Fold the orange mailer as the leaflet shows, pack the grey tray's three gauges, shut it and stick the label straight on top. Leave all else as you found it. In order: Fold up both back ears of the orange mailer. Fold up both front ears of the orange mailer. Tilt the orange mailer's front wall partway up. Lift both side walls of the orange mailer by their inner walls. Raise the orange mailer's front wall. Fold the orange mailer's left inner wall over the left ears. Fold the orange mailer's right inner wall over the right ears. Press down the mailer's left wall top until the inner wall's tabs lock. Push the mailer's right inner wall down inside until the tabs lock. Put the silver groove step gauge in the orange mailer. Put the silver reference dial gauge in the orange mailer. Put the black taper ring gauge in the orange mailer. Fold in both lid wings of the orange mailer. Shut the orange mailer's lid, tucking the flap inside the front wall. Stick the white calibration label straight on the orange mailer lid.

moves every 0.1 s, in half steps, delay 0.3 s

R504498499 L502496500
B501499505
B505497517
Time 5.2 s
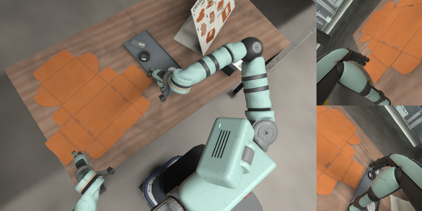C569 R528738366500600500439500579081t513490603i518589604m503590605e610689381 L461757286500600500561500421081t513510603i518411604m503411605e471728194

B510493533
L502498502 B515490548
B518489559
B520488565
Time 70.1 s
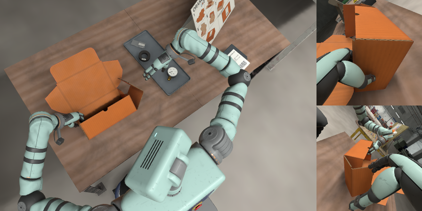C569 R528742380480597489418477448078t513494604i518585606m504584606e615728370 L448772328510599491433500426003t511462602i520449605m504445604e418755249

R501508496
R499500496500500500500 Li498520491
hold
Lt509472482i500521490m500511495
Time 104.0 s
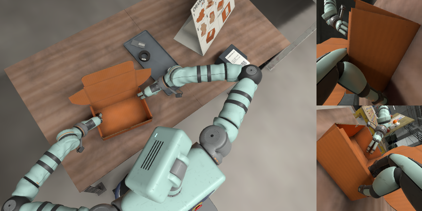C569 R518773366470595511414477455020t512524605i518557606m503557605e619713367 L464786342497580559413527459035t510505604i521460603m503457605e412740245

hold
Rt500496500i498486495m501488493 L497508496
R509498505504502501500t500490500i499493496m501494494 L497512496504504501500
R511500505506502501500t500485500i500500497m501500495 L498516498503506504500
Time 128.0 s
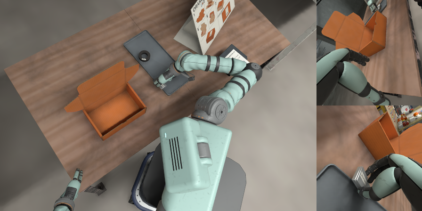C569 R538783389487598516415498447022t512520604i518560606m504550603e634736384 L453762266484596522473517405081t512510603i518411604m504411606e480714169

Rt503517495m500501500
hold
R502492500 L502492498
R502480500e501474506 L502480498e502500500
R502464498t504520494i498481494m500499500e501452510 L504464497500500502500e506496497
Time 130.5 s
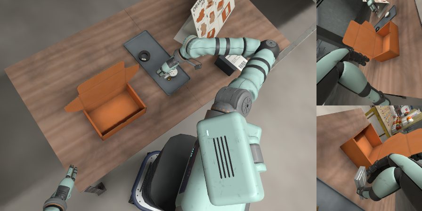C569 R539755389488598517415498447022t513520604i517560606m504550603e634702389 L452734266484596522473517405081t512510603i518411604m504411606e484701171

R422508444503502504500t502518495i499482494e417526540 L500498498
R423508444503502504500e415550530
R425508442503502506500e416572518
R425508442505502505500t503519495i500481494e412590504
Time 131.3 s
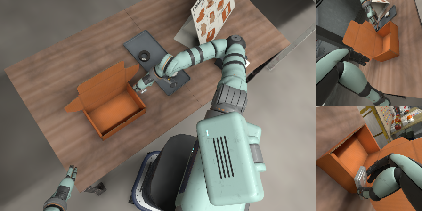C569 R511761370485597521414498449023t513520604i517560606m504551603e604716401 L453734266484596522473517405081t512510603i518411604m504411606e484701171

R427510444512500510500
R445526455509500509500t503519494i499481494m500501500
R468548470509500507500
R486566484507500507500t503518495
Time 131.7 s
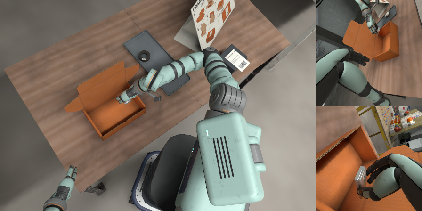C569 R493764357480594528414497449022t513520604i518560606m504550603e584733395 L452734266484596522473517405081t512510603i518411604m504411606e484701171

R499576494505498505500
R504572499505498503500t503519494
R504560501503500504500
R504542501
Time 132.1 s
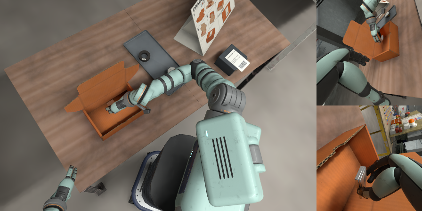C569 R484774350475590535414496449023t513520604i518560606m504551603e576744387 L452734266484596522473517405081t512510603i518411604m504411606e484700171

R504526499
R504512499t503520494i499480493m500499500
hold
hold
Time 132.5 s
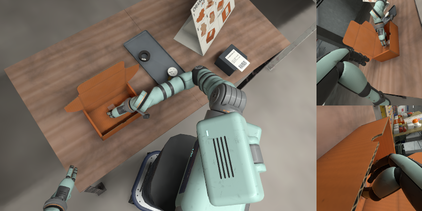C569 R484788350473589536414495449023t513520604i518560606m504551603e580748383 L452734266484596522473517405081t512510603i518411604m504411606e484701171

hold
hold
hold
R500496502
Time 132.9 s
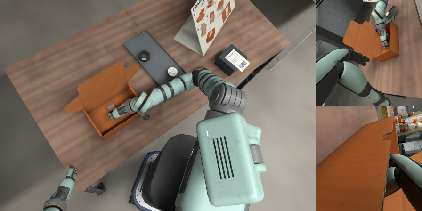C569 R484790350473589536414495449022t513520604i518559606m504550603e580749382 L452734266484596522473517405081t512510603i518411604m504411606e484701171

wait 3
R502496500t502511497i499489497
R502492500t500501500i500499500
R502478500t500499500i500501500m500501500
R502462500t500499500i500501500m500502500
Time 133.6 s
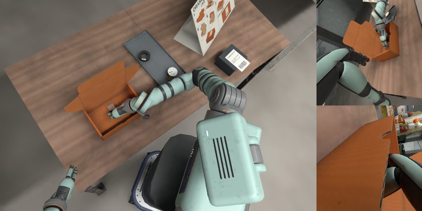C569 R484790351473589536414495449022t513520604i518559606m504550603e580749382 L452734266484596522473517405081t512510603i518411604m504411606e484701171

R502434500t500497500i500503500m500507501
R504412499t500492500i500508500m500514502
R510414503496504499500t500487500i500513500m500518502
R519428507491510495500t500484501i500516500m500520502
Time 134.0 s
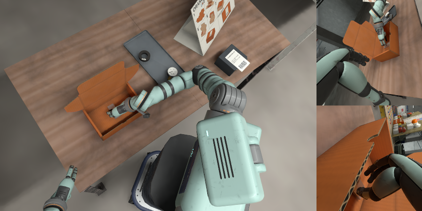C569 R484784351473589536414495449024t513519604i518561606m504551603e580748383 L452734266484596522473517405081t512510603i518411604m504411606e484701171

R530452512485516494500t500482500i500518500m500521501
R540474515479522493500t500485500i500514499m500517500
R547482516475524491500i500507499
R549484515475524491500m500505500
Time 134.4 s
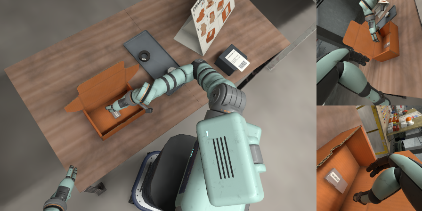C569 R487767351476591533412494453056t513505605i518576606m504572605e577743388 L452734266484596522473517405081t512510603i518411604m504411606e484701171

R547484518477524491500
R543486516477524491500
R528490510485514494500
hold
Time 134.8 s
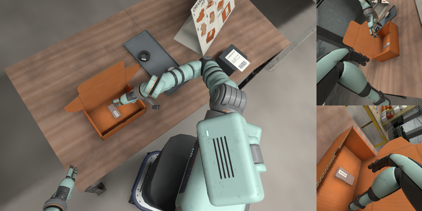C569 R497764354487597519405493471079t513493604i518583606m504586605e585740391 L453734266484596522473517405081t512510603i518411604m504411606e484701171

hold
hold
hold
hold
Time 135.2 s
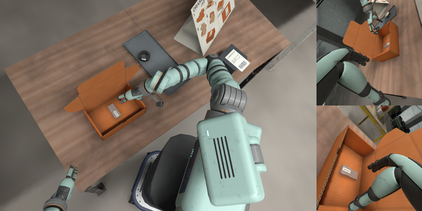C569 R502762356492599511402494480079t513493604i518583606m504586606e590738392 L453734266484596522473517405081t512510603i518411604m504411606e484701171

B500502493
B501505480
B503509466
B504512455
B505514444
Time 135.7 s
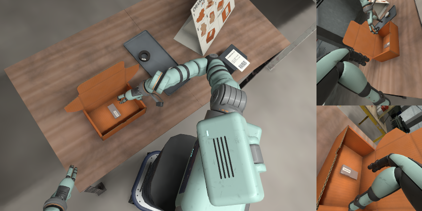C569 R503762356492599511402494480079t513493604i518583606m504586606e591738392 L452734267484596522472517405081t512510603i518411604m504411606e483701171

L500498498 B505516436
B506518430
B506519427
B506519427
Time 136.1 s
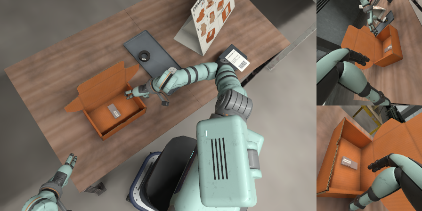C569 R511762361493599512400494494079t513493604i518583606m504586606e603738385 L449734279487596524460517410081t512510603i518411604m504411606e467701180

B506518430
B506516435
B505514443
B503512454
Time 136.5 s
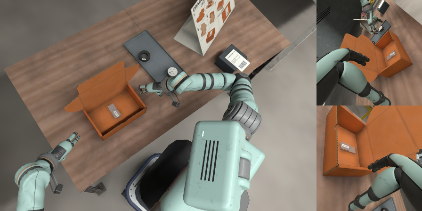C569 R526762366496599513401494515079t513493604i518583606m504586606e622738369 L448734299492596526441517421081t512510603i518411604m504411606e444701199

B502509467
B502505480
hold
hold
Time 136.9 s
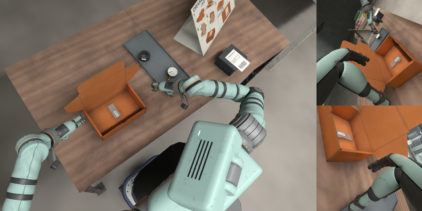C569 R539762368498599514406494532079t513493604i518583606m504586606e633738354 L450734316497596527428517432081t512510603i518411604m504411606e429701218

hold
hold
hold
R511510537496490499500 L488496512507488493500
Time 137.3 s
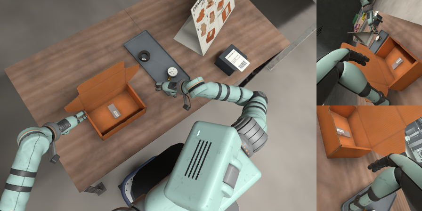C569 R541762368499599514407494536079t513493604i518583606m504586606e635738350 L451734319498596527426517435081t512510603i518411604m504411606e427701222

R523522578492482497500 L475496526512476488500
R529526595492480497500 L472496530516470486500
R531526595492478499500e504474518 L472494532516470486500
R531526593492478499500e490486518 L472494530516470486500
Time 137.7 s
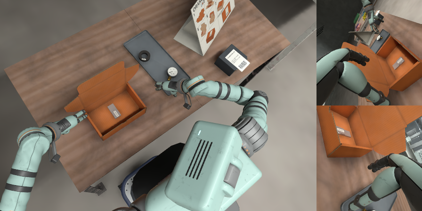C569 R542763371499599512406495533079t513493604i518583606m504586606e637736351 L450733320499596529429520433081t512510603i518411604m504411606e427701221

R529524593494480499500e477492523 L474496528516470486500
R527524591494480497500e463496527 L472496528516472486500
R526524583494480497500 L472496530516472486500
R517512552496486499500 L472496530516470486500
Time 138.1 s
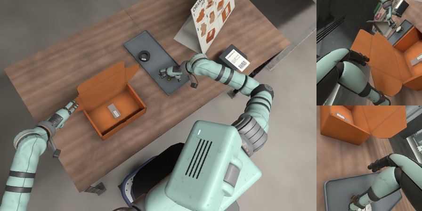C569 R549770391499600505402498517079t513493604i518583606m504586606e638729355 L444733327502592540448535422081t512510603i518411604m504411606e428705220

L475496526516472486500
L486494514511482492500
hold
L502496498
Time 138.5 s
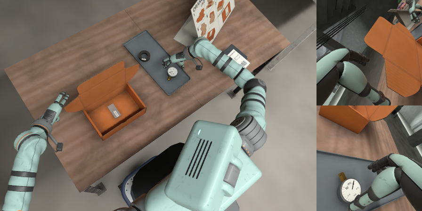C569 R553775408500600499400500504079t513493604i518583606m504586606e630729361 L437732335502586550471549418081t512510603i518411604m504411606e428709221

hold
hold
hold
R500498498
